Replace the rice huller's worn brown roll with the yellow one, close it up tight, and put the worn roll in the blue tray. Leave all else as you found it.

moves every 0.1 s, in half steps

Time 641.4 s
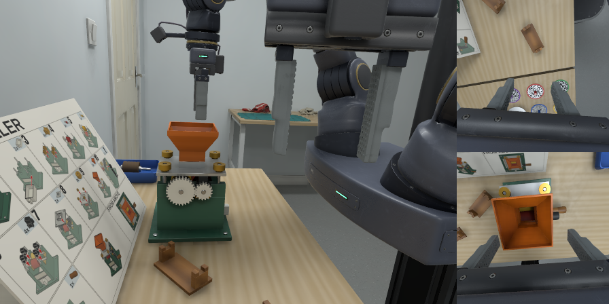C516 R487523410500600500486500599110e539428457 L520516310500600500599500488060e591426320

R561470582
R563472586
R561472584
R559472580500500498500
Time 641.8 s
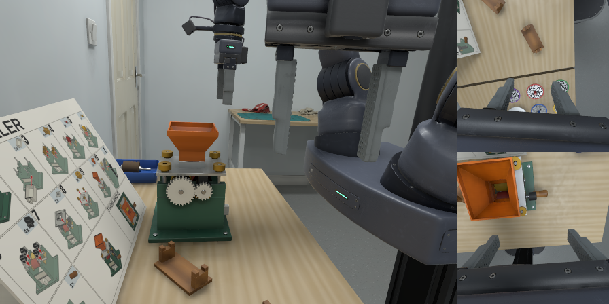C516 R499517428499600500486500599110e555424471 L520516310500600500599500488060e591426320

R553476570
R540482551
R523490529
R508496512
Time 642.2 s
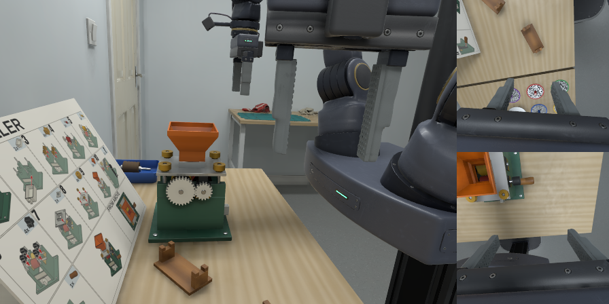C516 R507513438500600499486501599110e567423479 L520515310500600500599500488060e591426320

hold
hold
hold
hold
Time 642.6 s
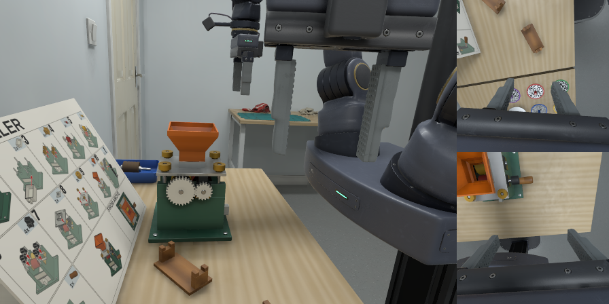C516 R508513439500600500486500599110e567423479 L520516310500600500599500488060e591426320

hold
R502498500
hold
hold
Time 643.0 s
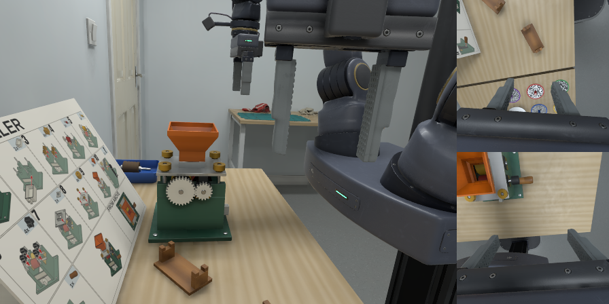C516 R508513439500600500486500599110e567423479 L520516310500600500599500488060e591426320

hold
hold
hold
hold
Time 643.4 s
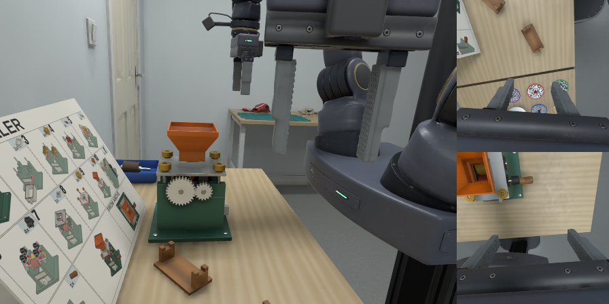C516 R508513439500600500486500599110e567423479 L520516310500600500599500488060e591426320

done
